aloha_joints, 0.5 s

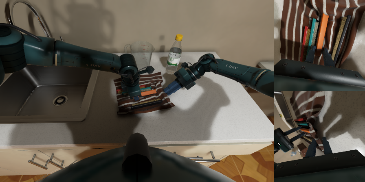R joints 72 36 -92 58 -44 73 -11, 524 -148 938, -21 73 -65, 19 -62 -76, 23. L joints 93 14 -115 88 -97 55 0, 502 7 937, 21 -12 -97, -96 -23 -18, 27. Torso joints 477. Base. Head 0 48. Camera 108 0 1403, 67 0 -74, 0 -100 0
[1.631, 0.246, -2.014, 1.534, -1.690, 0.968, 0.007, 0.25, 1.252, 0.629, -1.601, 1.013, -0.762, 1.271, -0.185, 0.20, 0.477, 0.000, 0.000, 0.000, 0.002, 0.838]

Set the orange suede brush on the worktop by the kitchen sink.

[1.625, 0.243, -2.016, 1.525, -1.690, 0.965, 0.003, 0.25, 1.270, 0.624, -1.642, 1.034, -0.735, 1.242, -0.183, 0.20, 0.476, 0.000, 0.000, 0.000, 0.002, 0.836]
